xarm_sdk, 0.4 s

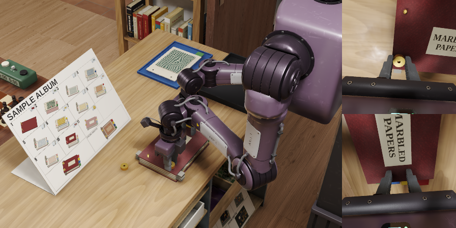R 432 -31 50, 0 0 -100, 100 0 0, 30. L 386 144 57, 0 0 -100, 3 -100 0, 24. Base. Camera -226 1040 1204, 43 -63 -65, -83 -56 0
right.set_servo_cartesian([431.8, -31.2, 49.5, 180.0, -0.1, 89.7])
right.set_gripper_position(233)
left.set_servo_cartesian([386.1, 144.0, 56.8, -179.9, 0.1, 1.9])
left.set_gripper_position(189)
base.move(0.0, 0.0, 0.0)

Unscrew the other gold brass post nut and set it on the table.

right.set_servo_cartesian([430.9, -31.7, 47.0, 180.0, 0.0, 89.9])
right.set_gripper_position(234)
left.set_servo_cartesian([386.6, 143.8, 56.2, -179.9, 0.2, 0.7])
left.set_gripper_position(256)
